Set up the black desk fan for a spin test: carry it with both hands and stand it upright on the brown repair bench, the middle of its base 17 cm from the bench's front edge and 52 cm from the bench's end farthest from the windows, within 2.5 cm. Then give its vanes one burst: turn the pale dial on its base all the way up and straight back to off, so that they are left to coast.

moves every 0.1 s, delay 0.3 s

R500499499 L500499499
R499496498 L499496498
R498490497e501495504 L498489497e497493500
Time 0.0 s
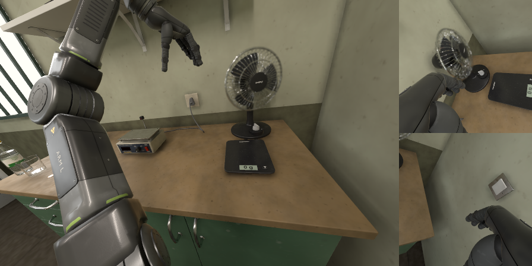C526 R549502273500600500585500553096t515488623i521606624m504606625r487607622l472604602e559488195 L488495363500600500415500447096t515512623i521394624m504394625r487393622l472396602e428505320

R497482497501500499500e502488505 L498481496501500499500e495484500
R497475497e500482504 L498475496e495477499
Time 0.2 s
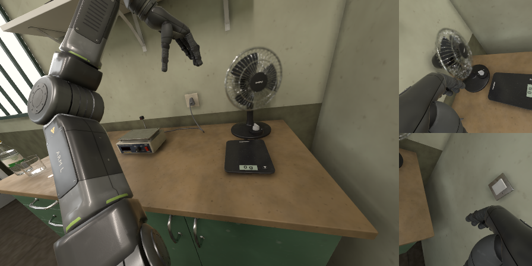C526 R549502273500600500585500553096t515488623i521606624m504606625r487607622l472604602e559488195 L487495363500600500415500447096t515512623i521394624m504394625r487393622l472396602e428505320

R498472497e496481505 L498471497e499473497
R500472498e495480504 L499471499e501472497
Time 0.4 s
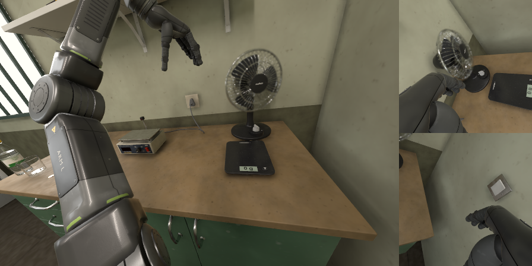C526 R550501274500600500585500553096t515488623i521606624m504606625r487607622l472604602e560490196 L488495363501600500415501447096t515512623i521394624m504394625r487393622l472396602e429506321

R502477499e496481502 L501476499e499475498
R502480500e497481501 L502480500e497478499
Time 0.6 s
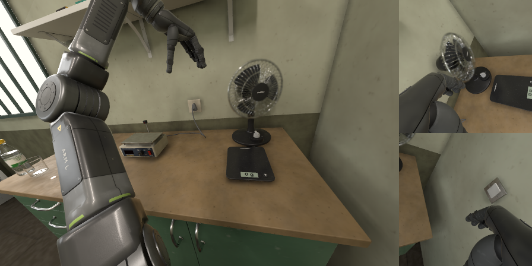C525 R553502275501600501585499553096t515488623i521606624m504606625r487607622l472604602e563492199 L491495365501600501415501447096t515512623i521394624m504394625r487393622l472396602e432507323

R502480500e497481501 L502480500e497478499
R501480499e498481501 L502480500e497478500
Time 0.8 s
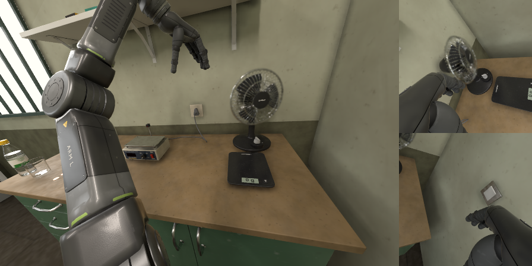C524 R556501277501600501585499553096t515488623i521606624m504606625r487607622l472604602e565493201 L494495367501600501415501447096t515512623i521394624m504394625r487393622l472396602e435507324

R501479499e498481502 L502478499e499477499
R502480500e498481502 L502479499e499478500
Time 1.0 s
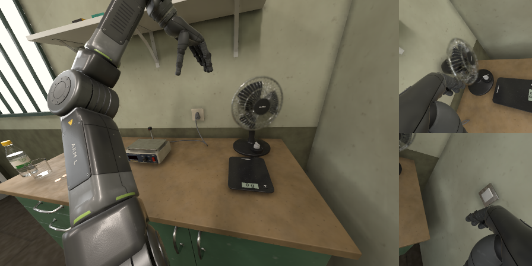C523 R558502278501600500585499553096t515488623i521606624m504606625r487607622l472604602e567494202 L497496368501600501415501447096t515512623i521394624m504394625r487393622l472396602e437507325

R503480500e498482502 L502480500e499478500
R503484500500500501500e500483502 L503483501500500501500e498481501
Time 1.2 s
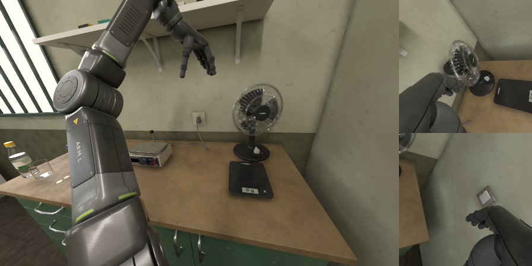C523 R561503280501600500585499553096t515488623i521606624m504606625r487607622l472604602e569495204 L500497370501600500415501447096t515512623i521394624m504394625r487393622l472396602e439507326

R503489500e502486501 L503488500e496485503
R503496500e502493502 L503496500
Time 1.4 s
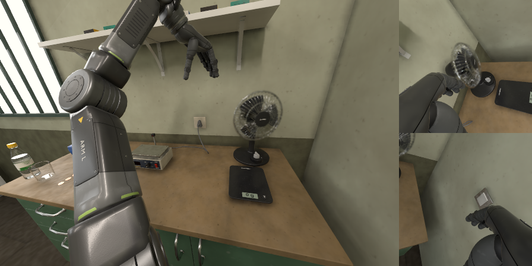C522 R563504281501600501585499553096t515488623i521606624m504606625r487607622l472604602e570495205 L502497371501600501415501447096t515512623i521394624m504394625r487393622l472396602e441506327

hold
hold
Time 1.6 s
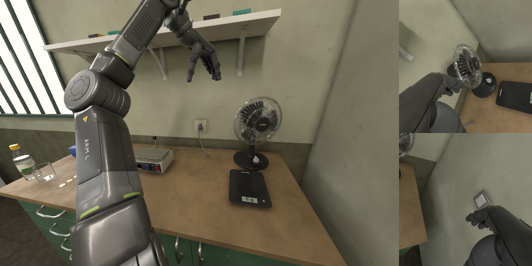C522 R565506283500600500585500553096t515488623i521606624m504606625r487607622l472604602e573498207 L504499373500600501415501448096t515512623i521394624m504394625r487393622l472396602e443508329

R501498499500500500500
hold
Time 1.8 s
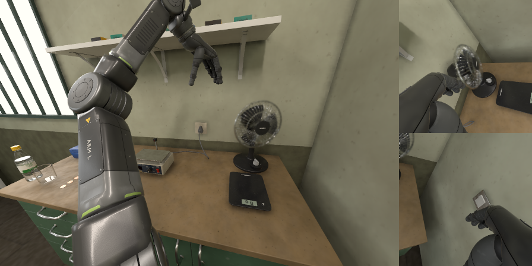C522 R567507283500600500585500553096t515488623i521606624m504606625r487607622l472604602e574498207 L506501373500600500415500448096t515512623i521394624m504394625r487393622l472396602e443508330

Lt500499500i500501500m500501500r500501500l500501500
R501501503501501500500 L501500501499500498500t500494501i500506501m500507500r500507500l500505503
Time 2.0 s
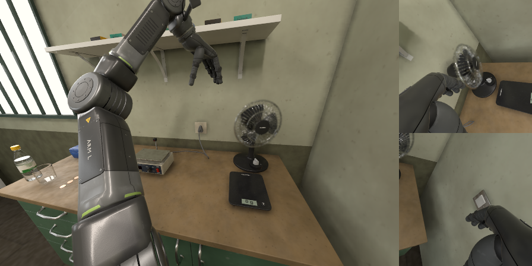C522 R567507283500600500585500553096t515488623i521606624m504606625r487607622l472604602e574498207 L505500373500600500415500448096t515512623i521394624m504394625r487393622l472396602e443508330

R503504510503502501500e496497500 L502502504499499495500t500488501i500511501m500512500r500512500l500508504
R506508518506503502500e495495498 L502506509499499491500t500485501i500514501m500512500r500512500
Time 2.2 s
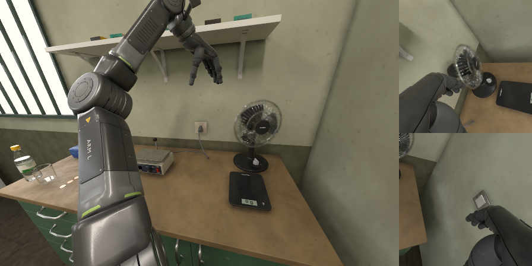C522 R567507283500600500585500553096t515488623i521606624m504606625r487607622l472604602e574498207 L505500373500600500415500448096t515512623i521394624m504394625r487393622l472396602e443508330

R508510523509504502500e496497499 L502508513499499488500t500487500i500512500m500512500r500512500l501507503
R510514528511505502500e501504506 L503511517498499485500t500489500i500511500m500512500r500512500l501507503
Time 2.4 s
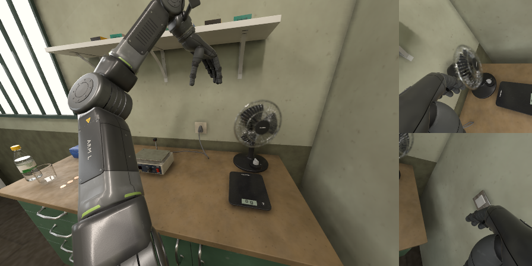C522 R567507285500600501585500552096t515488623i521606624m504606625r487607622l472604602e574498207 L506500374502600500415502447095t515508624i521399625m504398625r488398622l472398604e443508330

R513517533513507503500e505509511 L504514520498498482500i500503500m500503500r500507500l500508503
R516518535514508503500 L504517524497497481500t500498500m500501500r500501500
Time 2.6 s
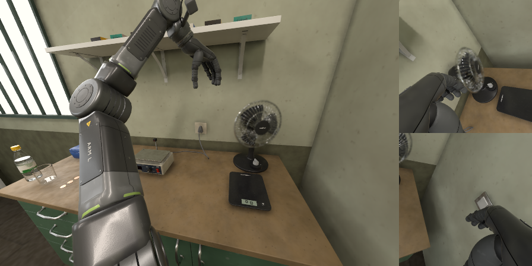C522 R568510289498600506587499550096t515488623i521606624m504606625r487607622l472604602e573497207 L506502376509600499416507447076t515498624i521408626m504406625r488406622l472404606e441511332

R516518534514509503500 L505518525497497481500t500498500i500501500m500501500r500501500l500504500
R516519532514509502500 L505520526496496481500t500488499i500508499m500505499l500502500
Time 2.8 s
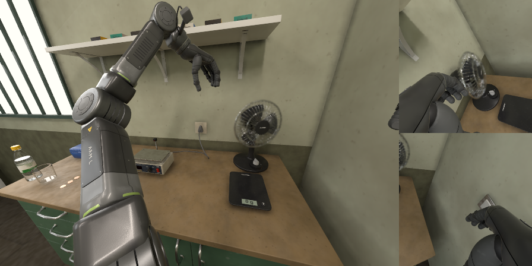C522 R570513296497599514589496546096t515488623i521606624m504606625r487607622l472604602e573497208 L507505380521598498418516446062t515492624i521415626m504414625r488414622l473408608e438516334

R517519530514509502500 L504521527496496481500t500499500i500502500m500503500r500502500
R517518528514509502500 L504523528496496481500t500503500
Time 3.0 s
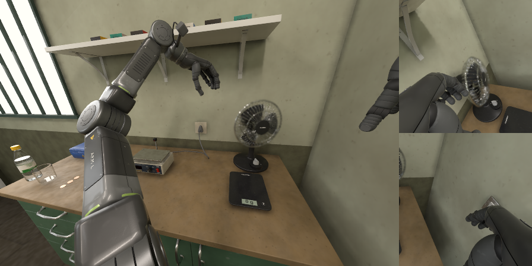C522 R573516303496597524591494540096t515488623i521606624m504606625r487607622l472604602e575499210 L508508385534594496422526443062t515490624i521414626m504413625r488414622l472412610e435523337

R518518527514510502500 L505524529496495481500i500498500
R518518525514510501500e506515515 L506527531495495482500t500503500
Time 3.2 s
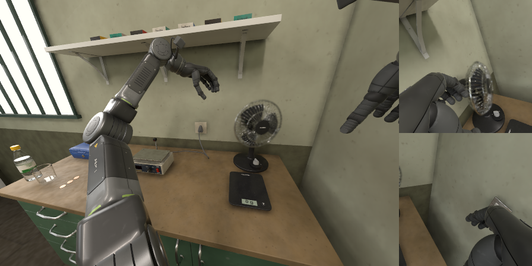C522 R576520311497594533594492533096t515488623i521606624m504606625r487607622l472604602e576502213 L510512391547588494427534440052t515484624i521419625m504416625r488415622l472414609e432532340

R519519524514510500500e506516515 L506529532494495482500
R519518522514510500500 L506530532494494482500
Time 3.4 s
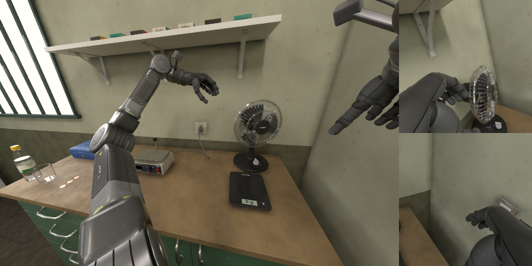C522 R580524317498591542596490526096t515488623i521606624m504606625r487607622l472604602e578505215 L511517397558581493434542437057t515488624i521417626m504416625r488416622l472414609e431541343

R519518521514509500500 L507532532494493482500
R520518520514509500500 L508534532494492483500
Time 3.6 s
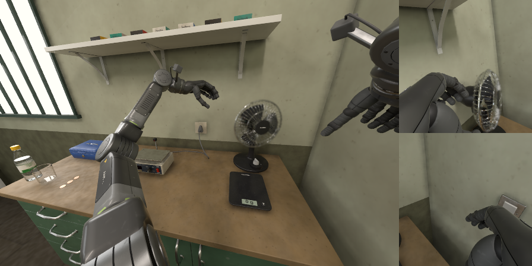C522 R584528323501586551598489518096t515488623i521606624m504606625r487607622l472604602e579507218 L513523404569572493443548433058t515490624i521417625m504416625r488416622l472414609e431550345

R521519519514509500500e507523516 L508534532493492484500
R522519518515508500500e511529516 L510536531493491484500
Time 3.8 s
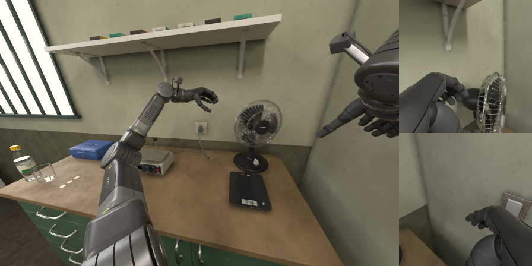C522 R588532328504580559599487510096t515488623i521606624m504606625r487607622l472604602e580511220 L514529410578562493452551429058t515490624i521417625m504416625r488416622l472414609e432558346

R523519518516507500500e511530515 L511538530492490485500
R524519516516505499500e510528512 L513539528492489486500
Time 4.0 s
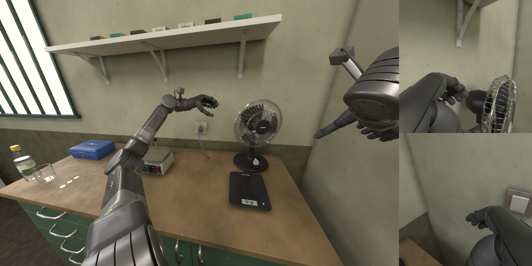C522 R592536333508574566599487502096t515488623i521606624m504606625r487607622l472604602e581513222 L516536417585552494463553424058t515490624i521417625m504416625r488416622l472414609e432566346

R524520515516503499500e512533511 L514539526492488486500
R524519513516500499500e515535505 L517540522492487487500
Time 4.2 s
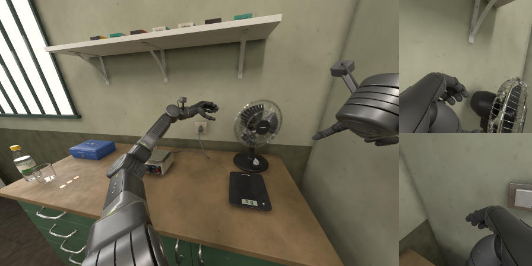C522 R597539337512567573599487496096t515488623i521606624m504606625r487607622l472604602e584519225 L518543424591542497473552419058t515490624i521417625m504416625r488416622l472414609e433570346

R524516511517497500500 L519539519492486488500
R519512507514495500500 L518534513493486491500
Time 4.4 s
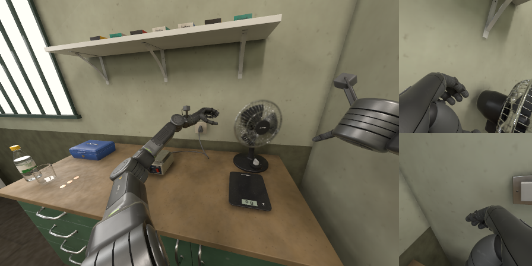C522 R602543341515558580599487491096t515488623i521606624m504606625r487607622l472604602e586525227 L521551431594533502485549414058t515490624i521417625m504416625r488416622l472414609e434575346

R514509504511493501500 L517529507494487493500
R509506502509492501500 L516523503495489493500
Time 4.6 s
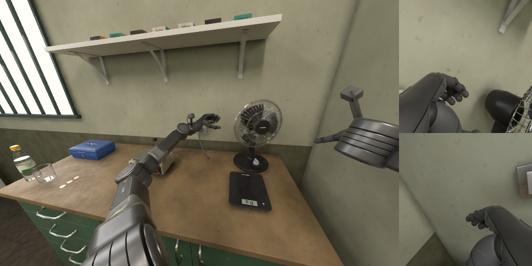C522 R607547344515549586599488490096t515488623i521606624m504606625r487607622l472604602e589533228 L525560436596525510497544410058t515490624i521417625m504416625r488416622l472414609e437580346

R508505501507492502500 L516521501496489494500e506485506
R507504501506491502500 L516521499496489495500
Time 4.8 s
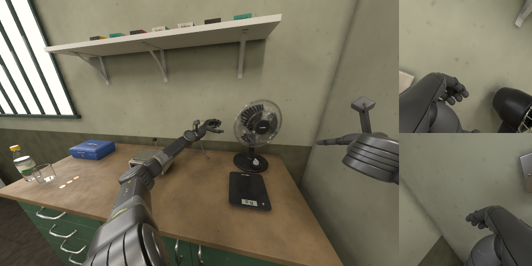C522 R611550346511540591599489493096t515488623i521606624m504606625r487607622l472604602e592538227 L529567439596519518509539409058t515490624i521417625m504416625r488416622l472414609e439583346

R507502501506491502500 L515522498495488497500
R506502500506489502500 L521524493494487497500
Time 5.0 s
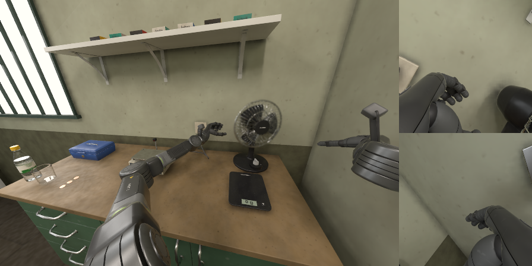C522 R612551347505535594599490498096t515488623i521606624m504606625r487607622l472604602e595541225 L532572440596515524518536408058t515490624i521417625m504416625r488416622l472414609e439579348

R505502500506487503500 L526526489494484496500
R505502500506486504500 L531527483495482496500
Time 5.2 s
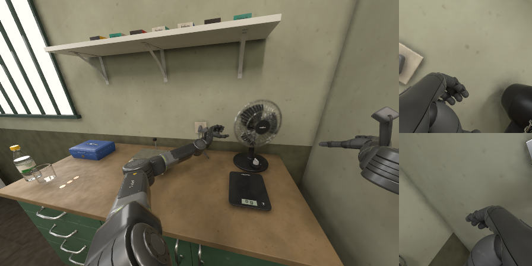C522 R614552348498531595600492505096t515488623i521606624m504606625r487607622l472604602e597543224 L535576441594513532527532409058t515490624i521417625m504416625r488416622l472414609e441577349

R504501501506485504500 L533525478495481497500
R503500500505486504500 L530520477496482498500
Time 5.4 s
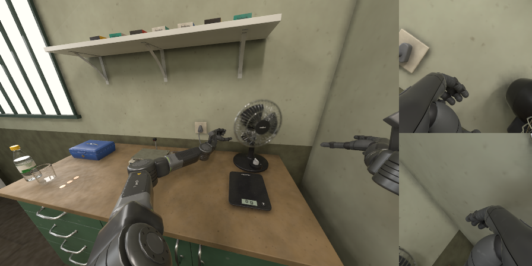C522 R615552348490527596599493512096t515488623i521606624m504606625r487607622l472604602e599546222 L540582440591512540536527411058t515490624i521417625m504416625r488416622l472414609e444578350

R502499500504488503500 L527517477497485499500
R501499499503491503500 L521511480498488499500
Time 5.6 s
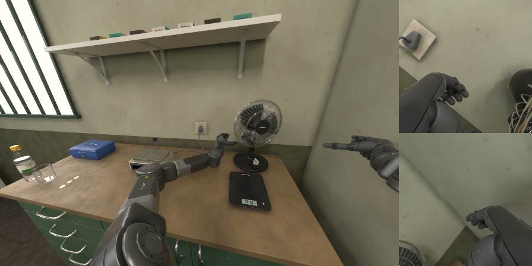C522 R615553349479523595597495522096t515488623i521606624m504606625r487607622l472604602e600549220 L546588437585511552548523416058t515490624i521417625m504416625r488416622l472414609e450583351

R499499499502493502500 L517507483498490500500
R499498499501495501500 L510503489499494500500
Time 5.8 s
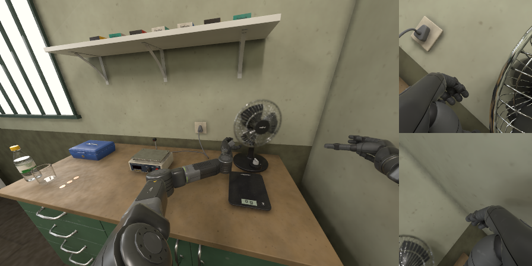C522 R615553349469519593595497532096t515488623i521606624m504606625r487607622l472604602e601550219 L552592433578512562559520422058t515490624i521417625m504416625r488416622l472414609e457590350

L504501494
hold
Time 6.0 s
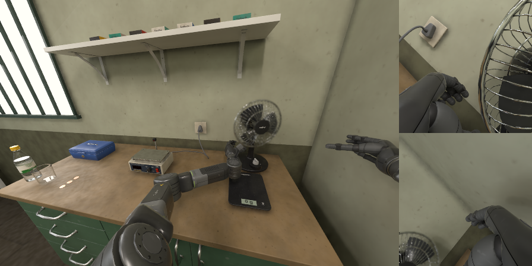C522 R615553350463517592593498538096t515488623i521606624m504606625r487607622l472604602e601550219 L556595429573513567565518426058t515490624i521417625m504416625r488416622l472414609e464594349

R499499498
hold
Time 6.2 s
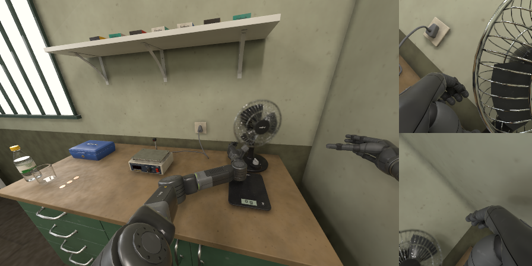C522 R615553350460516590591498540096t515488623i521606624m504606625r487607622l472604602e600548219 L557595427570514570567518428058t515490624i521417625m504416625r488416622l472414609e468596349

hold
hold
